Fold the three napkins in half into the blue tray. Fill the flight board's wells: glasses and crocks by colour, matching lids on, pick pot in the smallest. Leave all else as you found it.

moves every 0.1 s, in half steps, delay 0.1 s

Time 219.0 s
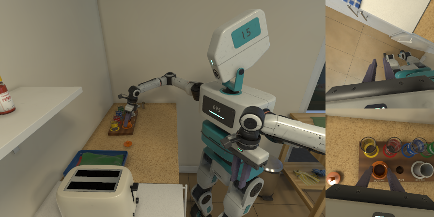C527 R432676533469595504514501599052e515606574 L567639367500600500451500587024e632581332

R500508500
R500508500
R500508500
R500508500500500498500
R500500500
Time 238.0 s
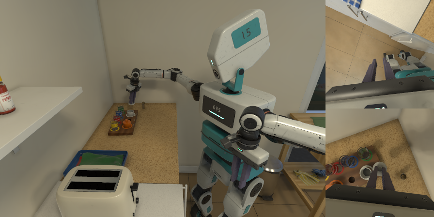C527 R434660590476596516554500584016e525600579 L567639367500600500451500587024e632581332

R494508436498492500500
R495514442498494500500
R496520460500496500500
R500522480
R501514494
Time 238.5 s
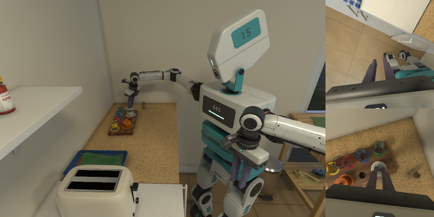C527 R433664576475596514549500587016e524601578 L567639367500600500451500587024e632581332

hold
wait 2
R500502500
R500506498
R500508498
R500508498
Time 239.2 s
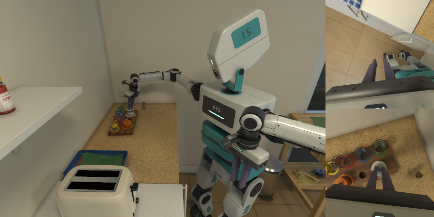C527 R433666576475596514549500587016e524601578 L567639367500600500451500587024e632581332

R500510500
R500510500
R500508500
R500508500
R500510500
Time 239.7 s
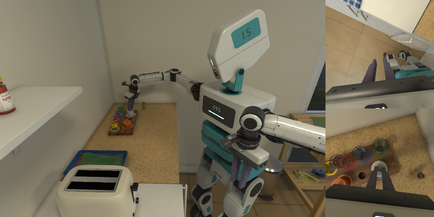C527 R433668576475596514549500587016e524601578 L567639367500600500451500587024e632581332

R500510500
R500508500
hold
hold
R500504500500500500516
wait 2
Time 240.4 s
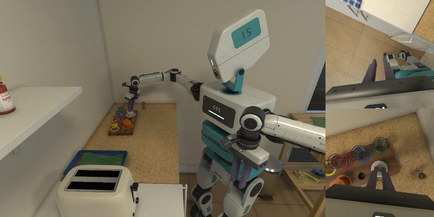C527 R433670576475596514549500587016e524601578 L567639367500600500451500587024e632581332

hold
hold
hold
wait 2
R504486497e505504503
R509468496e509504504
